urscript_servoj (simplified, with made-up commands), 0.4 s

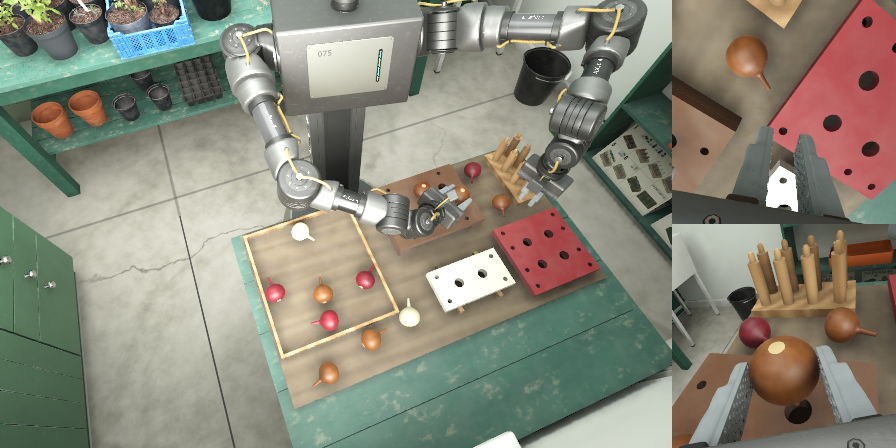R joints 75 -9 -96 64 -28 39 -125, 419 265 119, -50 79 -35, 85 53 0, 51. L joints 124 53 -129 107 -73 15 84, 484 420 168, 0 0 -100, 83 56 0, 19. Torso joints 780. Base. Camera 963 -170 1068, -47 8 -88, 16 99 0
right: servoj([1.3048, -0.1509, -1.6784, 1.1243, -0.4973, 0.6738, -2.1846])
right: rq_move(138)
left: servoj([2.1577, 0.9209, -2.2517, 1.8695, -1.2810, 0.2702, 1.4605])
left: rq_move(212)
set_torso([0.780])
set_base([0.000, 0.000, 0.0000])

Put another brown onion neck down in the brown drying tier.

right: servoj([1.2758, -0.1629, -1.7101, 1.0806, -0.4808, 0.6930, -2.2156])
right: rq_move(152)
